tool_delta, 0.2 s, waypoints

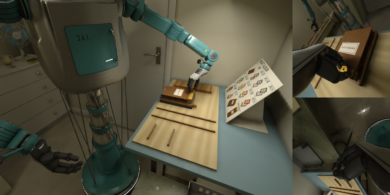R -230 425 293, 100 2 -4, -2 100 4, 24, tips 15 27 124, 21 67 125, 5 66 125. L 302 449 843, 0 100 0, 83 0 55, 17, tips 15 -30 124, 24 -61 125, 6 -62 125. Base. Camera 540, 0 52 85, 100 1 0

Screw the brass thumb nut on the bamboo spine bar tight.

R500500500500500500501t500500500i500500500m500499500 L499500499500500513485t499492498i499503499m500505498
